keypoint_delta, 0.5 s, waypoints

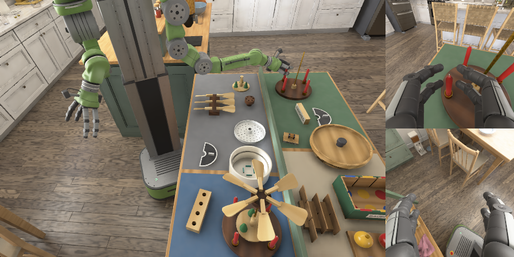R -480 563 596, -41 79 -46, -74 0 67, 126, tips 18 -74 147, 18 74 147, -18 74 147, -18 -74 147. L 523 731 1181, 87 45 18, 20 -1 -98, 24, tips 18 20 147, 18 -20 147, -18 -20 147, -18 20 146. Base. Camera 839, -5 71 70, 100 8 0

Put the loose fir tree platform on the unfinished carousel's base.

R500500500500500500500500500m500500500 L495477499501499496499499505t500500500i500499500m500499500r500500500 B500500500
